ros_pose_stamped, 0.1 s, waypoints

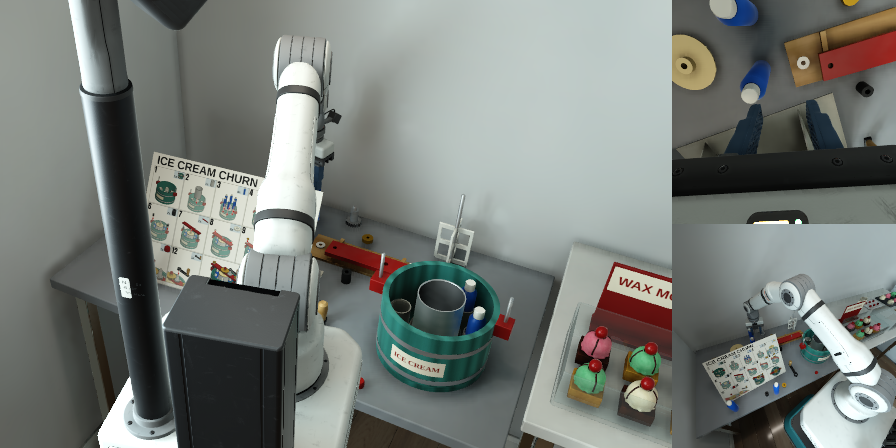R 711 90 933, -1 -1 -100, -42 -91 1, 44. Base. Camera -675 -181 1852, 80 11 -59, 18 -98 6
pose: {position: {x: 0.7107, y: 0.0898, z: 0.9334}, orientation: {x: 0.977, y: -0.214, z: -0.002, w: 0.005}}
gripper: {position: 0.0441}
base: {forward: 0.0000, left: 0.0000, turn_left: 0.000}

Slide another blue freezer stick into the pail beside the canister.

pose: {position: {x: 0.7228, y: 0.1111, z: 0.9276}, orientation: {x: 0.978, y: -0.208, z: 0.000, w: 0.000}}
base: {forward: 0.0007, left: 0.0001, turn_left: -0.001}
